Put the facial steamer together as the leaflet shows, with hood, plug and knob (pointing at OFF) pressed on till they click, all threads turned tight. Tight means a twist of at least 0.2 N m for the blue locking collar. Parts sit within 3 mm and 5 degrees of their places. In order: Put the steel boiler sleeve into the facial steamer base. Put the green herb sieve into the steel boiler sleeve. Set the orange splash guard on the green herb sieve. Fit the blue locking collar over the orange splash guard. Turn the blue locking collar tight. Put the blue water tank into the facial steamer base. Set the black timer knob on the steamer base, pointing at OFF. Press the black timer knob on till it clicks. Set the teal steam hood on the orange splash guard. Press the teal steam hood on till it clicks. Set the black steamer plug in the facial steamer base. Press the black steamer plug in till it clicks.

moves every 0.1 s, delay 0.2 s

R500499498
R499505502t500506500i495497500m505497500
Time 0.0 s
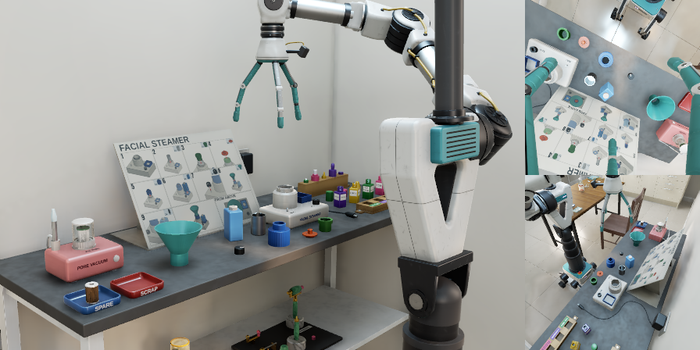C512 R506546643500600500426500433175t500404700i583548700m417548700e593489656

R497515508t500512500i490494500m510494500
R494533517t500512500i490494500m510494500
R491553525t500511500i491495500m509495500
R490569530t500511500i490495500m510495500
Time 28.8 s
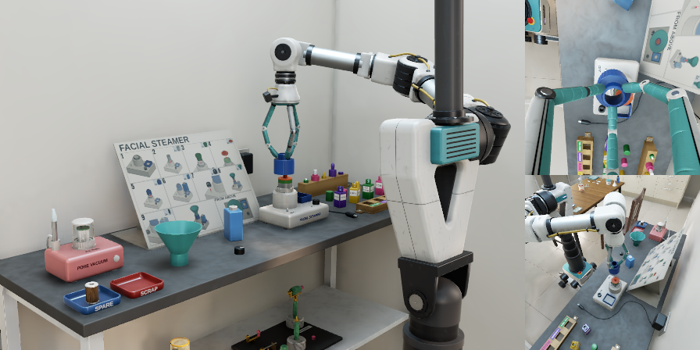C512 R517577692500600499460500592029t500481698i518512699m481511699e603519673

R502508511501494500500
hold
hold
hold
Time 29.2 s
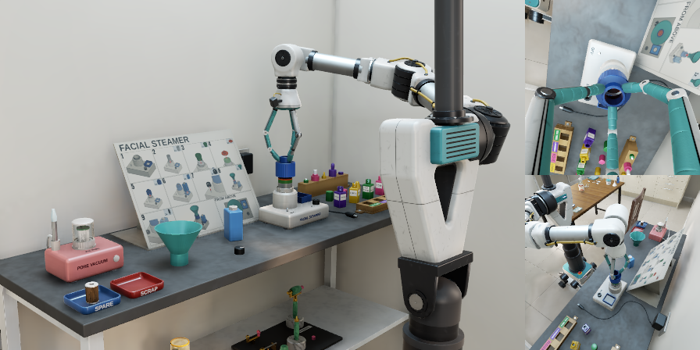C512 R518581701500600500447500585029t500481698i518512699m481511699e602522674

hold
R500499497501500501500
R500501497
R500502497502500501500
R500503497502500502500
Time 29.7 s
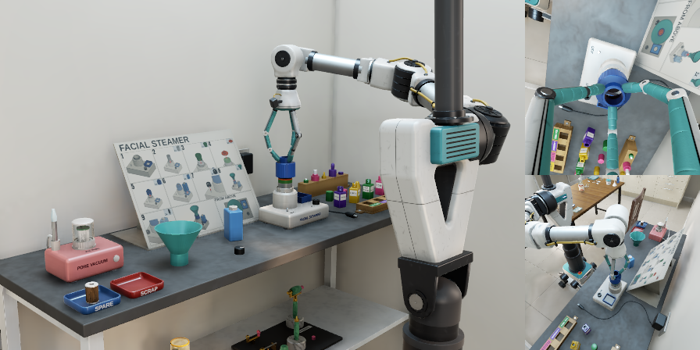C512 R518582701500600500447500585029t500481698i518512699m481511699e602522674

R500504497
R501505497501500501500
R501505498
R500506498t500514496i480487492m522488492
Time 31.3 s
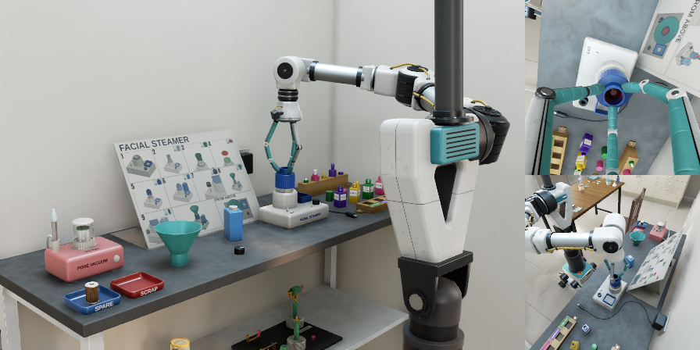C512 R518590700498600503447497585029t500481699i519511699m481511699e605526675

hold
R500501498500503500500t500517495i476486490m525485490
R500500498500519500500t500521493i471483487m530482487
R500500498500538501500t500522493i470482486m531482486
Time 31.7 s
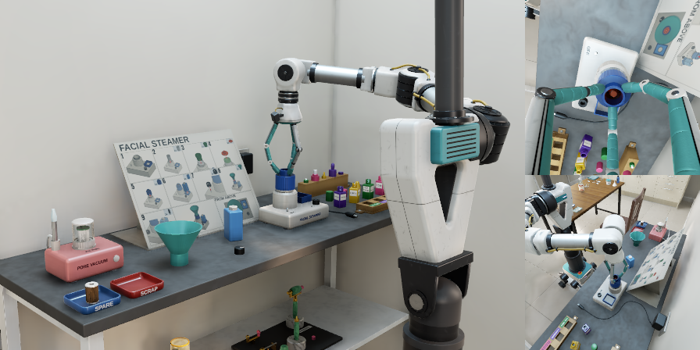C512 R518591700498600503447497585029t500481698i519511699m481512699e605527675

R500500498499553501500i469483486
R500500498499560502500
R500500498499563502500
R500500498499564502500
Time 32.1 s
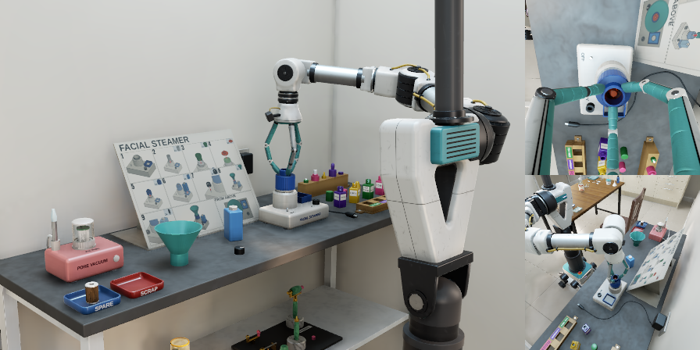C512 R518591700498600503475497597029t500481698i519511699m482512699e605527675

R500500498499564502500
R500500498499564502500i468484486m529481487
R501500498499563502500
R501500498499563502500
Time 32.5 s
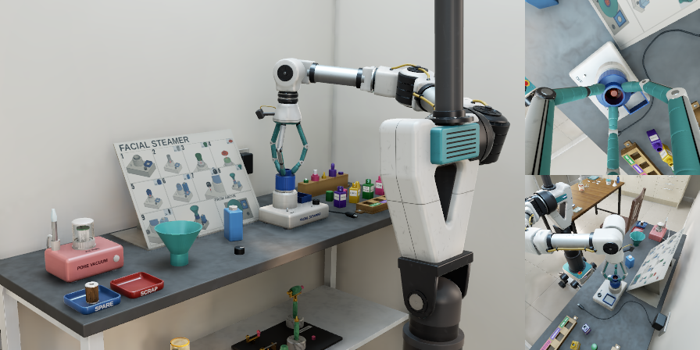C512 R518591700498600503543498590029t500481698i519510699m482512698e605527675

R501500498499563502500
R501500498499564502500
R501500497498564502500
R501500497498564502500i467486486m527481488
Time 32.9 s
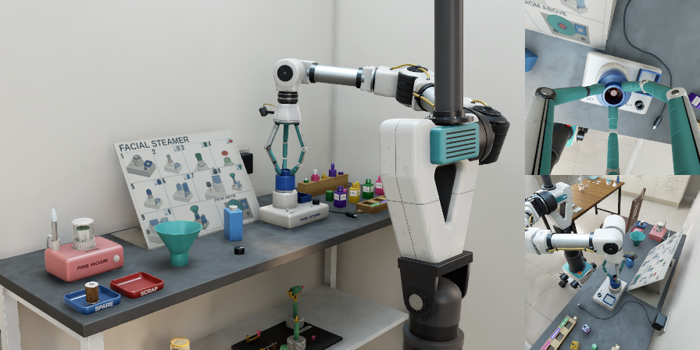C512 R518591701498600503591501542029t500481699i520510699m482511698e605526675

R501500497498563501500
R501500497499563501500
R501500497499563501500
R501500496499563502500
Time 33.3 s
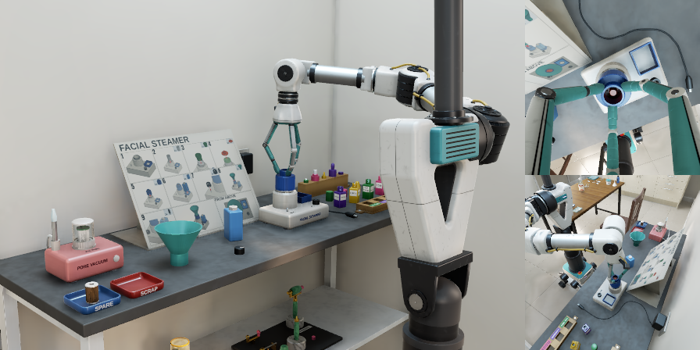C512 R518591701498600503596503473029t500480699i519510699m482510698e606526675

R501500496499563502500
R501500496499564502500
R500500496498564502500
R500500497498564502500i470487488m529484488
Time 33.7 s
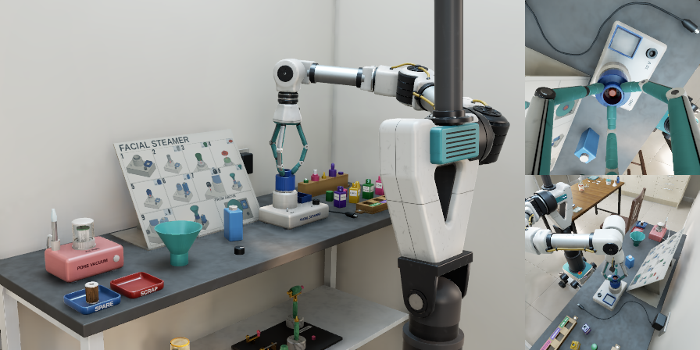C512 R518592701498600503557504418029t500479699i518510698m481509698e606526675

R500500497498563502500
R500500496499563501500
R500500496499563501500
R499500496499563502500t500524492i472485488m531485487
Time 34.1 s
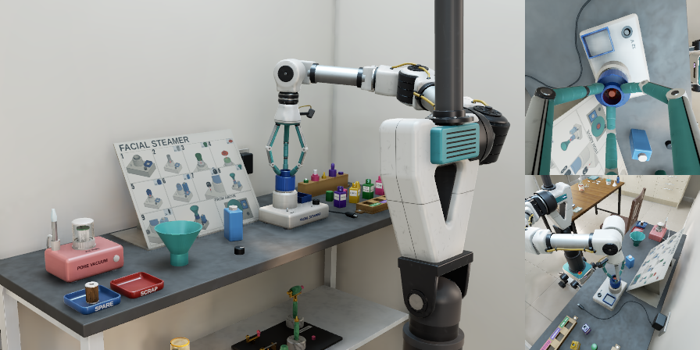C512 R518592701498600503490503401029t500479699i517510698m480509698e606525675

R499500497498563502500
R499499497498563502500
R499499497498564502500
R499500497499561502500
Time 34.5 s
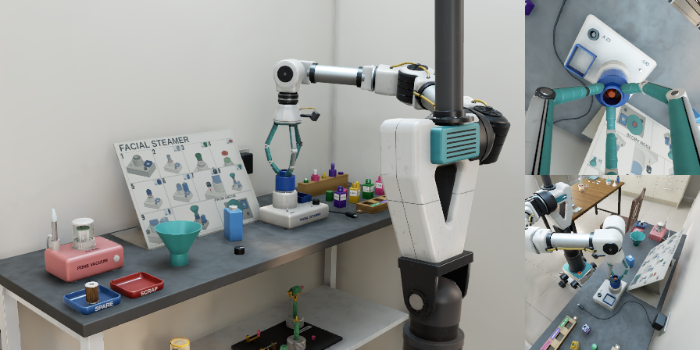C512 R518592701498600503429501430029t500480699i517510698m480509699e605525675

R500500497499553502500i473484488m532485487
R500499497500541501500
R500499497500525501500
R499499497500513501500
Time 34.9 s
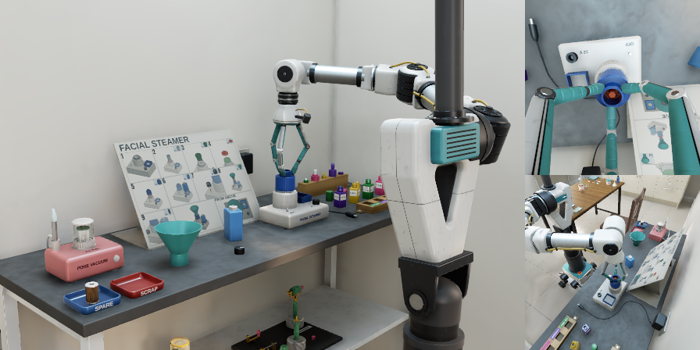C512 R518592701498600503400498495029t500480699i517511698m480510699e605524675

hold
hold
R499499497500500500500i472483488
hold
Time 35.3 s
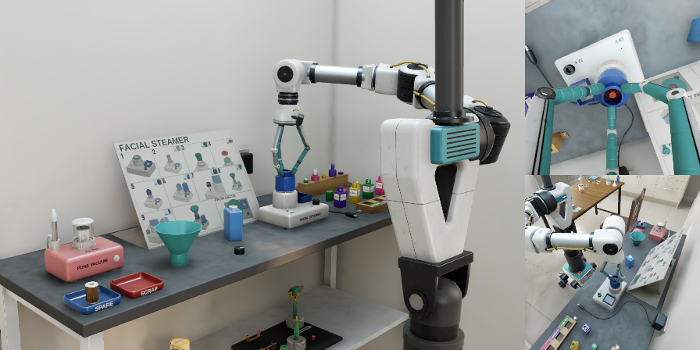C512 R518592701498600503401498511029t500480699i517511698m480510699e606524675

Rt500517495i480488493m523488492
R500499497500499500500t500505499i494496498m507497498
Rt500499500i501500500m499500500
R500499498500498500500t500499500i501501500m499501500
R499499498500494500500t500498500i502501500m499501500
R500499498500475499500t500498500i502501500m499501500
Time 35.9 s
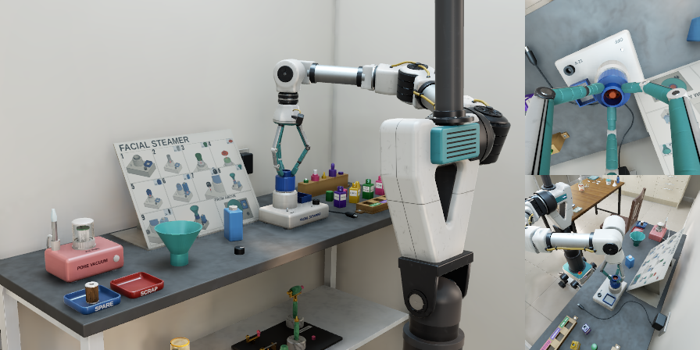C512 R518592700498600503401498511032t500479699i518511699m478511699e605524675

R500499498501455499500t500494500i504502500m497503500
R500498499501440498500t500494500i504502500
R500498499501433498500i504501501e498503501
R499498499501430498500i502501501m500501500
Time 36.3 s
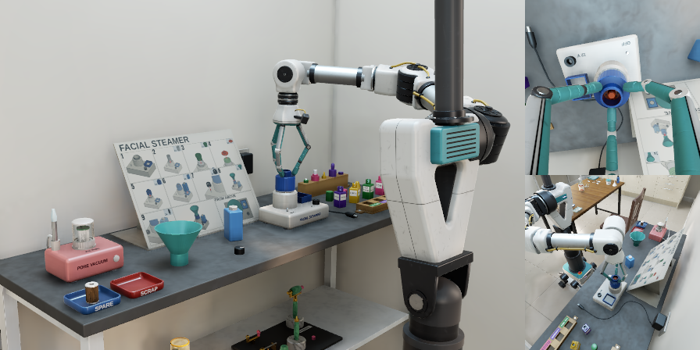C512 R518592700498600503402499481040t500474699i522513699m476513700e605525675

R499499499501429498500
R500499499501429498500
R500499499501429498500
R500498499501429498500
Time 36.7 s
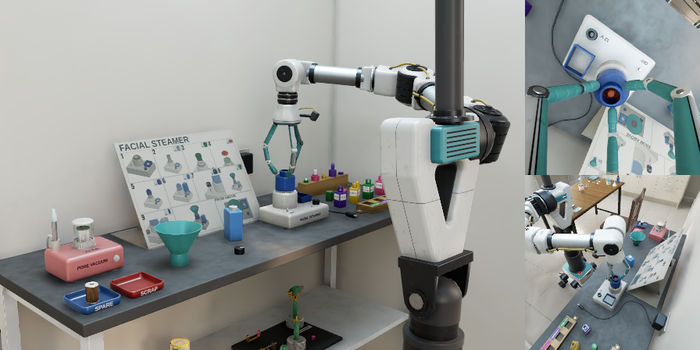C512 R518592700499600502442501419045t500471699i525515700m475515700e605526675

R500498498500429498500
R500498498500429498500
R500499499500429499500e497502501
R500499499500428499500
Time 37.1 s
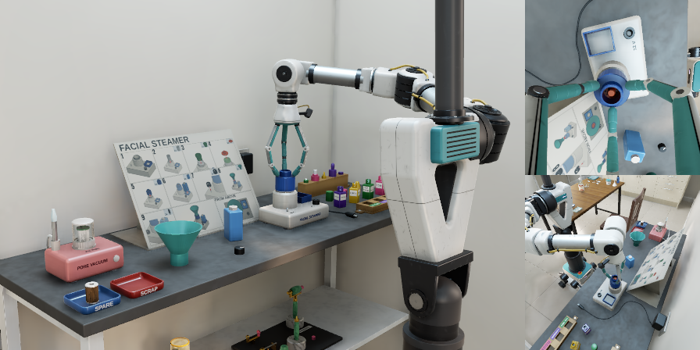C512 R518592700499600502516502401045t500471699i525515700m475515700e604527675

R500499499500428499500
R499498499500429499500
R500498498501429499500
R500498498500429499500
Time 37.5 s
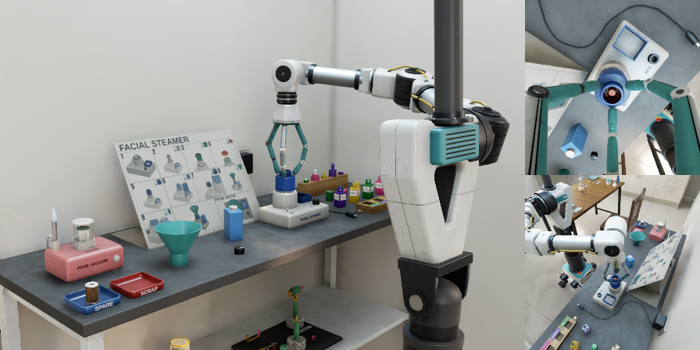C512 R518592701499600501582501442045t500471699i525515700m475515700e604528675

R500499499500429499500
R500499499500429500500
R500499499500429500500e500501500
R500498499500429500500
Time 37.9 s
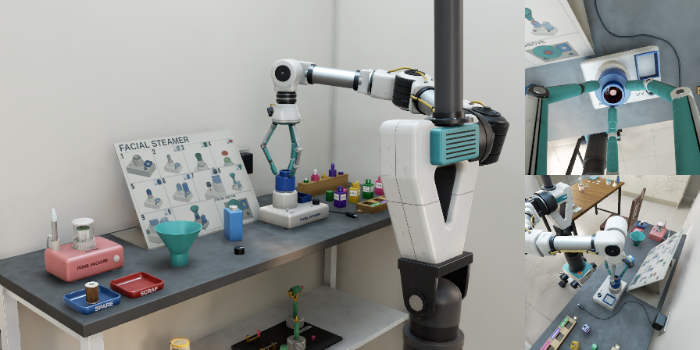C512 R518592701500600501599500516045t500471699i525515700m475515700e603529676

R500498499500429500500
R499499498500428499500
R499500499500433499500
R500499499500452500500
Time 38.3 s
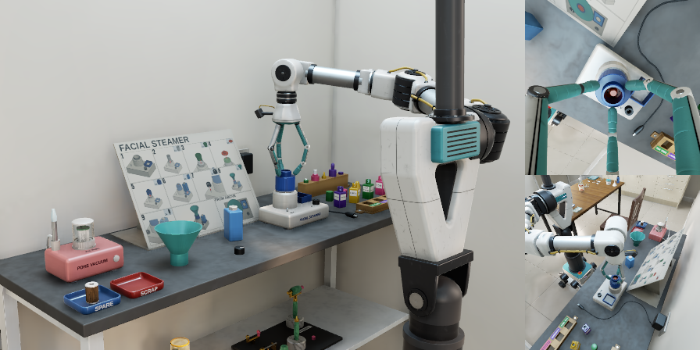C512 R518592701500600500550500587045t500471699i525515700m475515700e603529676

hold
R501498498
hold
hold
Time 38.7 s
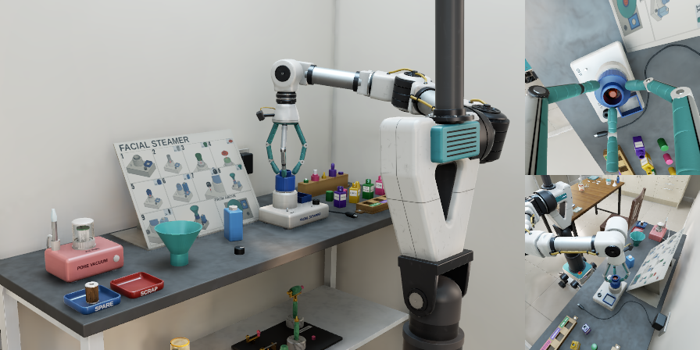C512 R518592701500600500512500599045t500471699i525515700m475515700e603530676

hold
Rt500503500i497498500m503498500
Rt500504500i496497500m504497500
R500499499500501500500t500504500i496497500m504497500
Rt500504500i496497500m504498500
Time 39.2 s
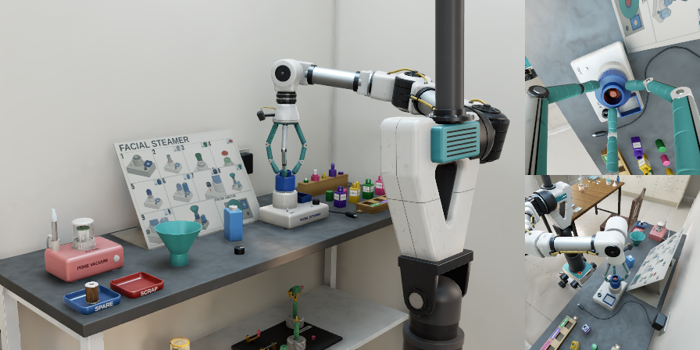C512 R518592701500600500510500599044t500472699i524514700m475514700e603530676

Rt500504500i496498500m504498500
Rt500504500i495498500m505498500
R500498498500505500500t500501500i498499499m502499499
R500499498500521500500t500509497i486492495m513493495
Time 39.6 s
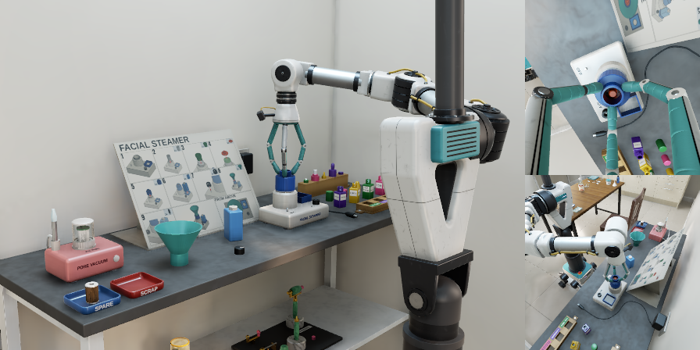C512 R518592701500600500511500599033t500477699i520511700m480511700e603530676

R500500498500540499500t500518494i475486490m525486490
R500501498500553500500t500524491i468483486m531481486
R500501498500560500500i468483486
R500501498500562500500m529480487
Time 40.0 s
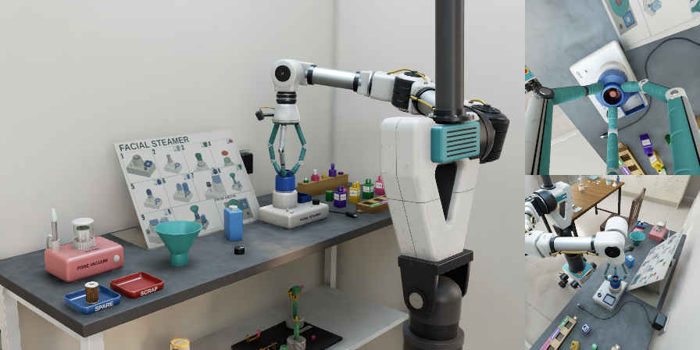C512 R518592701500600500529500596030t500479699i519510699m482512699e603530676

R500502498500563500500i467483486
R500501498500563499500i467484486
R500501498500563499500
R500500498500564500500
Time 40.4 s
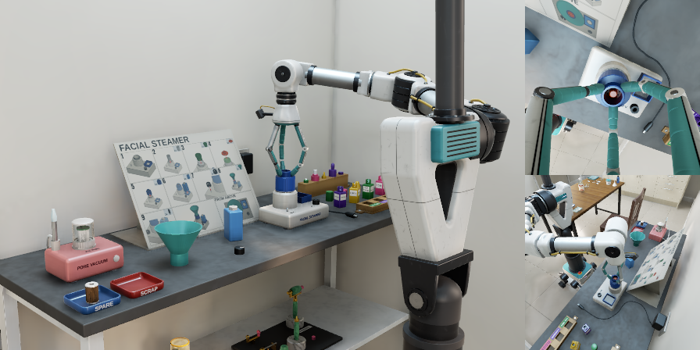C512 R518592701500600500587500550029t500480698i519510699m482512699e603530676

R500500498500564500500
R500500498500564500500
R500500498500563500500
R500500497500563500500
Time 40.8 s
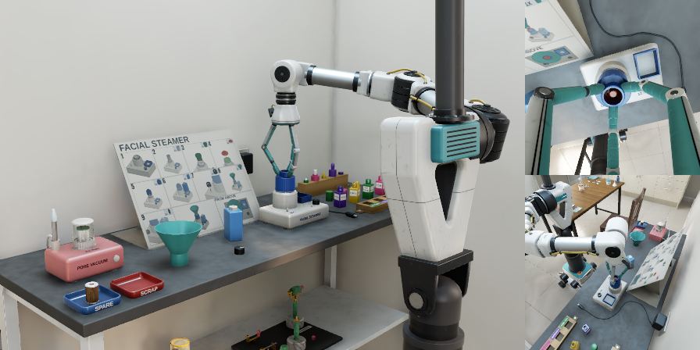C512 R518592701500600500598500482029t500480698i519510699m482511699e603530676

R500500497500563500500
R500500497500563500500
R500500497500563500500
R500500497500563500500t500522493i467485486m528480487
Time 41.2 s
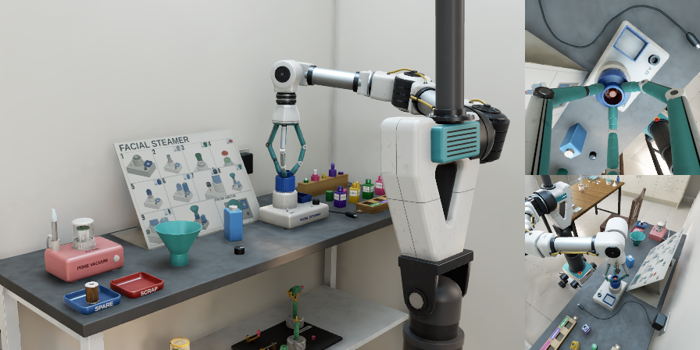C512 R518592701500600500571500429029t500480698i518510699m482511699e603530676

R500500497500563500500
R499500497500564500500
R499500498500564500500
R499500498500558500500
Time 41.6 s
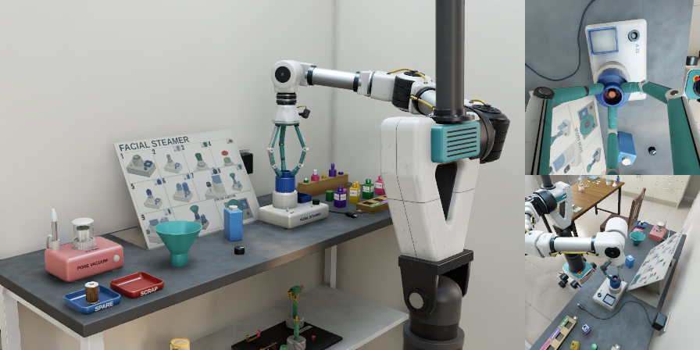C512 R518593701500600500509500400029t500480698i518510699m481510699e603530676

R499500498500547500500
R499500498500538500500
R499500498500532500500
R499500498500530500500
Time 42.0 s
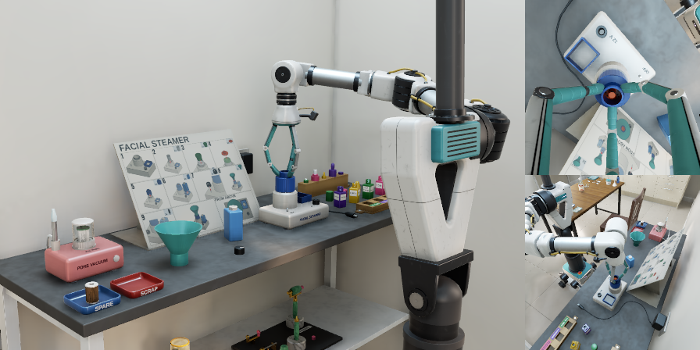C512 R518593701500600500447500415029t500480698i518510699m481510699e603530676

R499501498500529500500
R499500498500525500500i466488486m527478487
R499500497500519500500
R499500497500514500500i464490486m525476487
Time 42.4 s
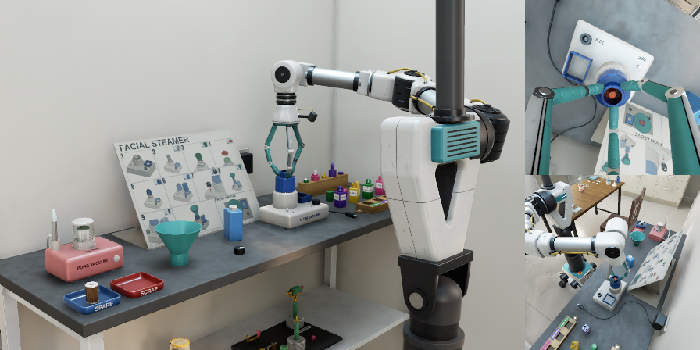C512 R518593701500600500422500438029t500480698i519508699m483512699e603529676

R500499498500498500500
hold
Ri463491486m524475487
hold
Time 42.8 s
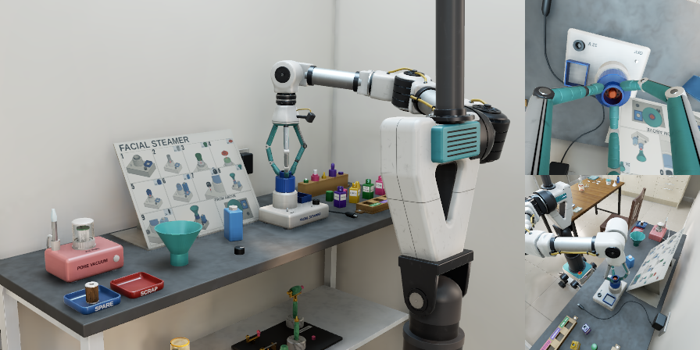C512 R518593701500600500413500451029t500479698i520508699m484513699e603529675

hold
R500499499500501500500t500517495i474491491m520483492
Rt500506499i490497498m507494498
R500499499500502500500t500499500i501500500m499500500
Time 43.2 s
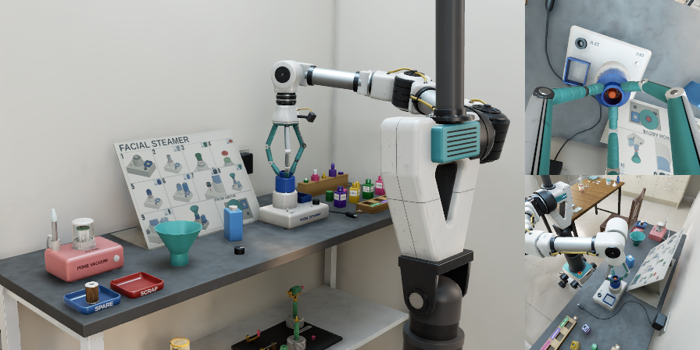C512 R518593701500600500416500446029t500479698i519509699m483512699e603529676

Rt500499500i501501500m499500500
Rt500498500i501501500m498500500
Rt500498500i501501500m498500500
Rt500494500i505504500m494502500
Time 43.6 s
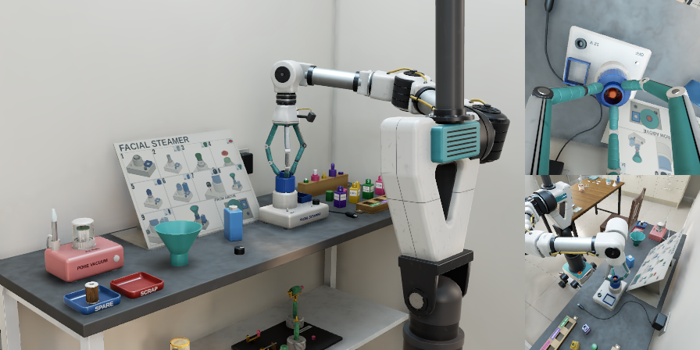C512 R518593701500600500415500447033t500477699i522510700m481513699e603530676

R500497498t500488500i510508499m489505500
R500491498t500484501i513510500m486507500
R498484496t500487501i511508500m488506500
R492477489501498500500
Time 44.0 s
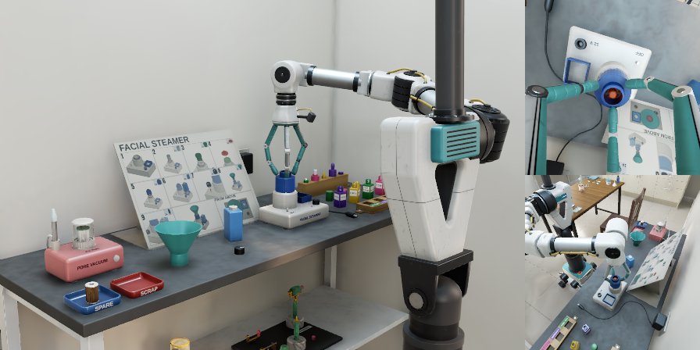C512 R518593701500600500415500447052t500468699i529515699m473516699e603530676

R483475478501495500500
R470478462500491500500t500499500
R458484448500488500500
R451493439500487500500
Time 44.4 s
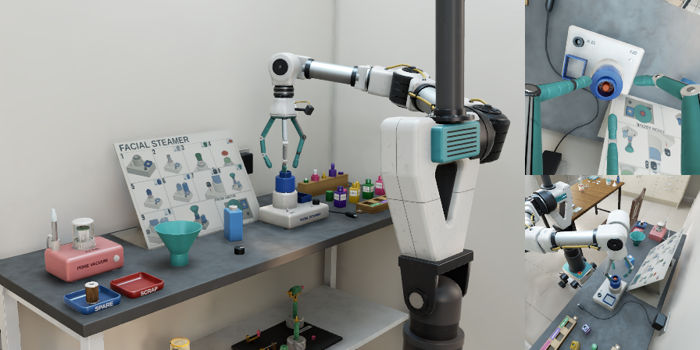C512 R515586698500600500417500445072t500458700i537521699m464521699e601527675

R448500435500486500500
R448508435500486500500
R450516436500486500500
R453527441500487500500
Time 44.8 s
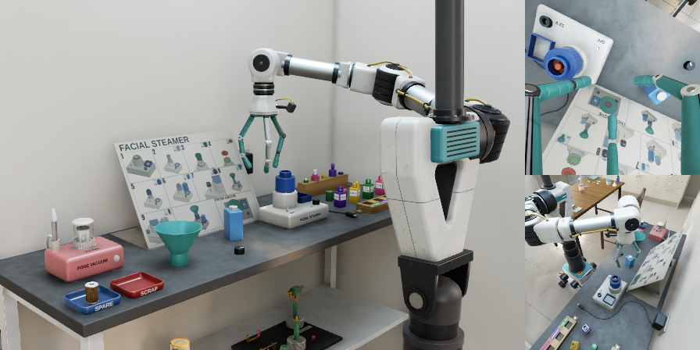C512 R499584679500600500426500433072t500457700i537521699m464521699e589525671

R459535448500488501500
R470538462500491501500
R482535476
R492524487
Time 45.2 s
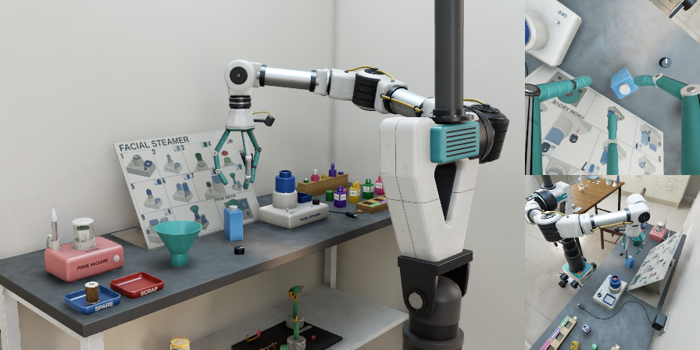C512 R484593661500600500436501423072t500457700i537521699m463521699e574528665

R497513494
hold
hold
hold
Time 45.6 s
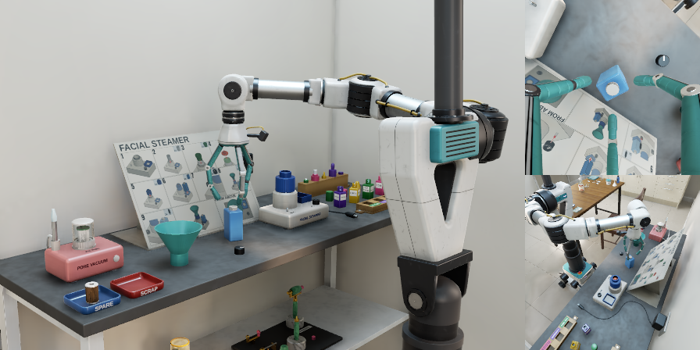C512 R481601657500600500438500421072t500457700i537521699m463521699e570532664

hold
R500504498t500503500i498499500m502499500
R501509498500499499500t500505500i496498500m504498500
R501515498t500505500
R500518499t500505500i496498500m504498500
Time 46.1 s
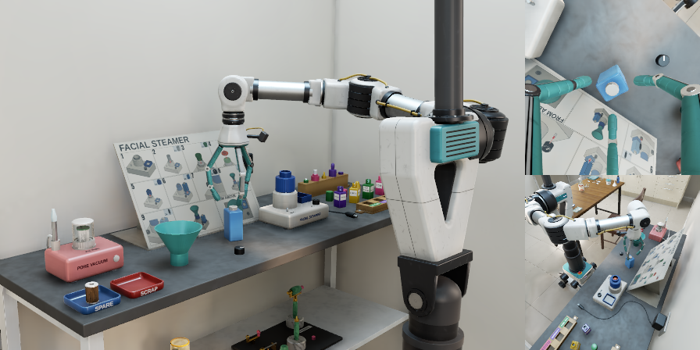C512 R481602657500600500438500421070t500459700i536521699m464521699e570533664

R500519499500500500500t500505500i496498500m504498500
R501518499t500505500i496498500m504498500
R501515498t500505500i496497500m504497500
R500510498t500506500i496497500m504497500
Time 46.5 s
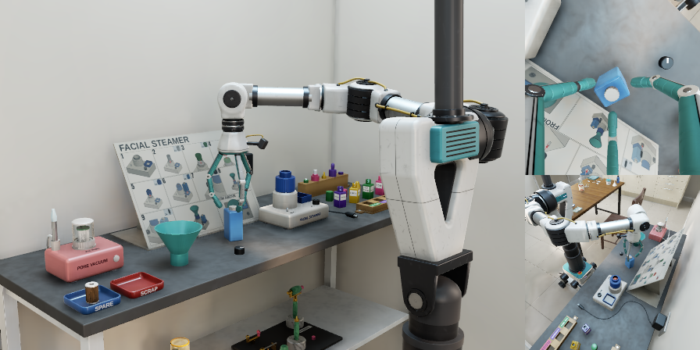C512 R481607657500600500439500421060t500465700i532519699m469518699e570536664

R500506498t500506500i496497500m504497500
Rt500506500i496498500m504498500
Rt500501500i496498500m500500501
Ri496498500m499500500
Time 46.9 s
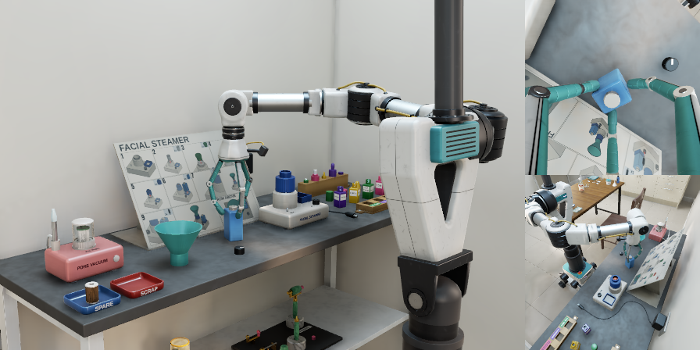C512 R481611657500600500439500421048t500472700i527515699m473515699e570538665

Rt500505499i495497499m505496499
Rt500514496i487492496m517490495
Rt500522493i478487492m526485491
R500496499t500522493i476486491m528483490
